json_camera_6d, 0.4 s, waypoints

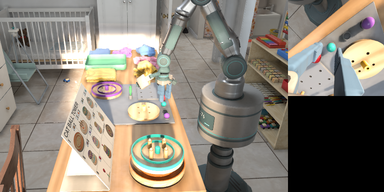R 104 21 1585, -1 88 47, -74 31 -60, 39. Base. Camera 823, 1 -88 -47
{"arm": {"position": [0.104, 0.021, 1.585], "rotation": [0.677, 0.353, -0.646, -0.736, 0.311, -0.602], "gripper": 0.039}, "base": [0.000, 0.000, 0.000]}

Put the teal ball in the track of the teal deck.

{"arm": {"position": [0.105, 0.047, 1.599], "rotation": [0.677, 0.351, -0.646, -0.736, 0.319, -0.597], "gripper": 0.039}, "base": [0.000, 0.000, 0.000]}
